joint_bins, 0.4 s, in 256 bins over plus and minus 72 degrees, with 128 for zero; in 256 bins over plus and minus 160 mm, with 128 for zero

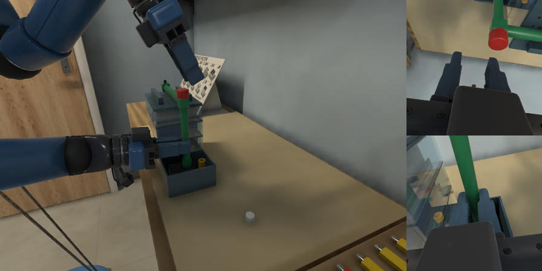R joints -49 -5 73 -101 -50 114, 484 -3 124, 99 0 -11, 0 -100 0, 15. L joints -37 14 112 -15 -103 -152, 501 -30 287, 45 -3 -89, 5 100 -1, 34. Torso joints 755. Base. Camera 373 -419 347, 33 85 -42, 93 -37 -2

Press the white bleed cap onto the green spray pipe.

128 128 128 128 128 128 0 120 136 95 126 160 131 92 128 128 128 128
